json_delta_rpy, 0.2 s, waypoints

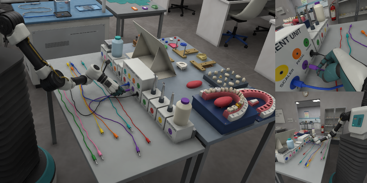R 334 -665 44, 54 -54 -64, -71 -70 0, 0, tips 16 38 123, 17 55 124, 6 44 71, -10 40 63, -21 39 57. Base. Camera -1025 -1059 1022, 80 18 -57, 28 -96 9

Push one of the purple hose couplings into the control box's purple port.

{"arm": {"position": {"x": 1.2, "y": -1.8, "z": 0.3}, "thumb": {"thumb_x": 2.8, "thumb_y": 23.1, "thumb_z": -9.8}, "index": {"index_x": 3.6, "index_y": -22.2, "index_z": -10.9}, "middle": {"middle_x": 0.0, "middle_y": -0.1, "middle_z": -2.9}, "ring": {"ring_x": 0.0, "ring_y": 0.0, "ring_z": -2.9}, "little": {"little_x": 1.0, "little_y": 0.5, "little_z": -1.9}}, "base": {"forward": 0.0, "left": -0.1, "turn_left": 0.0}}
